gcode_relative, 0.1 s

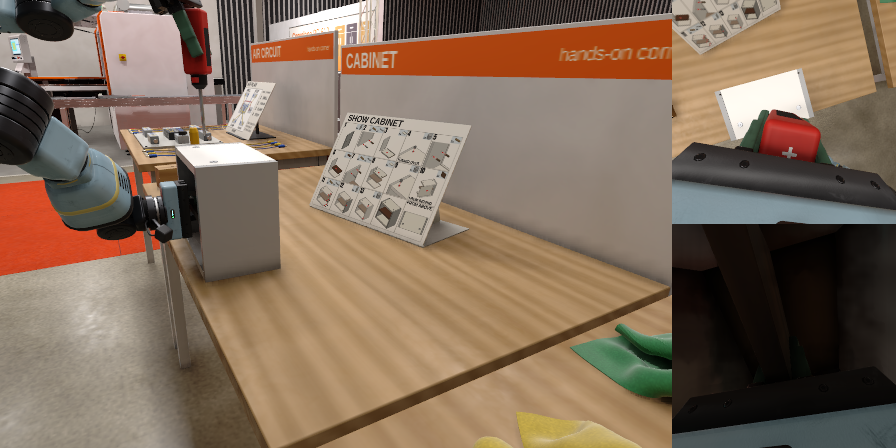R 601 -22 871, 100 -2 -1, -1 0 -100, 16. L 573 -52 1175, 30 -17 -94, -50 -87 -1, 42. Base. Camera 387 -910 1139, 45 83 -33, 88 -48 1

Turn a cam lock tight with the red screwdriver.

T1 G91 G1 X0.0 Y0.0 Z0.0 A0.0 B0.0 C0.0 S0.2
T2 G91 G1 X1.2 Y-16.7 Z-4.1 A0.0 B0.0 C0.0 S31.9
